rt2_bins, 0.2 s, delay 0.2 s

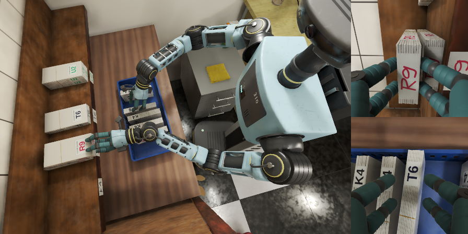R 583 -66 119, 38 34 -86, 38 -91 -19, 36, tips 19 -26 131, 19 26 132, -19 26 131, -19 -25 131. L 693 163 257, 96 26 2, 2 1 -100, 21, tips 19 18 130, 19 -19 131, -19 -19 131, -19 17 131. Base. Camera 374 262 857, 1 -34 -94, -100 -1 0

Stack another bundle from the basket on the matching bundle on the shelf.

0 129 124 120 128 128 128 173 128 128 128 128 128 128 128 128 128 128 128 128 124 128 128 128 128 128 178 128 132 128 128 123 128 128 124 128 128 133 128 128 128 128
